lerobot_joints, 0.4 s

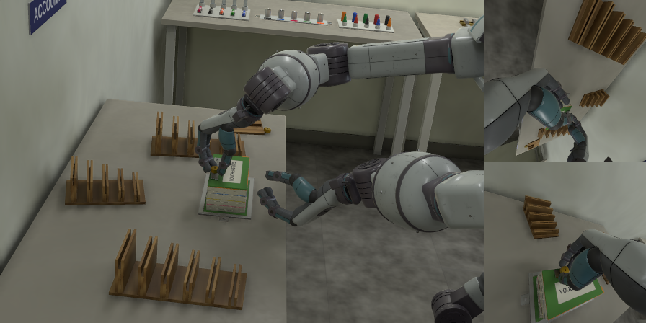R joints 101 24 -77 99 38 -106 99, 786 -15 101, 0 2 -100, 82 -58 -1, 13, tips 21 40 153, 34 74 155, 9 75 154. L joints 126 68 -126 136 0 -37 -102, 655 164 150, 80 -59 12, -18 -5 98, 22, tips 21 -37 153, 30 -80 155, 6 -79 155. Torso joints 407. Base. Camera 709 1671 907, 1 -91 -42, -100 -5 8
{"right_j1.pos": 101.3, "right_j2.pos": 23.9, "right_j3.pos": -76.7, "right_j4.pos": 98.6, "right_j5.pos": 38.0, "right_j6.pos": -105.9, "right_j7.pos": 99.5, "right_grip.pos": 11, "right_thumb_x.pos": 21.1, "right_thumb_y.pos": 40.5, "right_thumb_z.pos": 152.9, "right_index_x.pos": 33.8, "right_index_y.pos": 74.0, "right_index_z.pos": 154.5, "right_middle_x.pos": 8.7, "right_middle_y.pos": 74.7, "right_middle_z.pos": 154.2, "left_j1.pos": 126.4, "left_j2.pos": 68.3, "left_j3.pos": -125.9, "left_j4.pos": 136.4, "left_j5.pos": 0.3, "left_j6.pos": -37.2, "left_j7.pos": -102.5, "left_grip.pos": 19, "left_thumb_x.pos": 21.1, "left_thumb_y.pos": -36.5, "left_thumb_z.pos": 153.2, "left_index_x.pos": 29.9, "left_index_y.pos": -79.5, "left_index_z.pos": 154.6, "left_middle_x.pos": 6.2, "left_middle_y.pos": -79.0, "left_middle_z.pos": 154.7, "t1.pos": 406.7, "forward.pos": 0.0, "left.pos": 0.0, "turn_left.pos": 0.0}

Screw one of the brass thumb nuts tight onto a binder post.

{"right_j1.pos": 104.6, "right_j2.pos": 20.4, "right_j3.pos": -80.3, "right_j4.pos": 93.7, "right_j5.pos": 43.4, "right_j6.pos": -113.6, "right_j7.pos": 115.4, "right_grip.pos": 0, "right_thumb_x.pos": 22.2, "right_thumb_y.pos": 50.6, "right_thumb_z.pos": 150.0, "right_index_x.pos": 32.3, "right_index_y.pos": 67.3, "right_index_z.pos": 152.2, "right_middle_x.pos": 8.6, "right_middle_y.pos": 70.1, "right_middle_z.pos": 152.3, "left_j1.pos": 126.7, "left_j2.pos": 68.4, "left_j3.pos": -125.9, "left_j4.pos": 136.5, "left_j5.pos": 0.6, "left_j6.pos": -37.2, "left_j7.pos": -102.7, "left_grip.pos": 19, "left_thumb_x.pos": 21.1, "left_thumb_y.pos": -36.6, "left_thumb_z.pos": 153.2, "left_index_x.pos": 29.9, "left_index_y.pos": -79.7, "left_index_z.pos": 154.9, "left_middle_x.pos": 6.3, "left_middle_y.pos": -79.0, "left_middle_z.pos": 154.7, "t1.pos": 405.3, "forward.pos": 0.0, "left.pos": 0.1, "turn_left.pos": 0.0}
